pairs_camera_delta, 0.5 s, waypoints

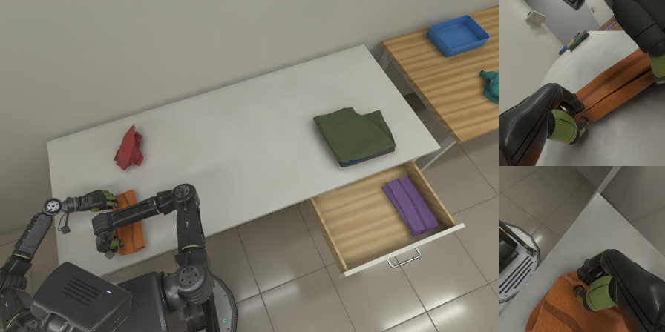R -529 326 1239, 33 31 89, -87 47 16, 5, tips 17 40 122, 25 59 125, 4 60 124, -12 58 122, -27 57 109. L -592 177 1311, 34 28 90, -87 47 18, 1, tips 17 -46 120, 20 -63 126, 3 -60 125, -13 -56 122, -28 -57 109. Base. Camera 2066, -2 -43 -90

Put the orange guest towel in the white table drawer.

R: position x=+2 y=-5 z=-9 rotation rx=-0.1 ry=+0.2 rz=-0.1 grip=-5 thumb thumb_x=+3 thumb_y=+34 thumb_z=-19 index index_x=-5 index_y=-20 index_z=-9 middle middle_x=+1 middle_y=-13 middle_z=-5 ring ring_x=+0 ring_y=-4 ring_z=-1 little little_x=+0 little_y=-1 little_z=+0 | L: position x=+2 y=-5 z=-8 rotation rx=-0.1 ry=-0.2 rz=-0.1 grip=-1 thumb thumb_x=+4 thumb_y=-28 thumb_z=-17 index index_x=+0 index_y=+26 index_z=-11 middle middle_x=+1 middle_y=+11 middle_z=-5 ring ring_x=+0 ring_y=+1 ring_z=+0 little little_x=+0 little_y=+0 little_z=+0 | base forward=+0 left=+0 turn_left=+0.1
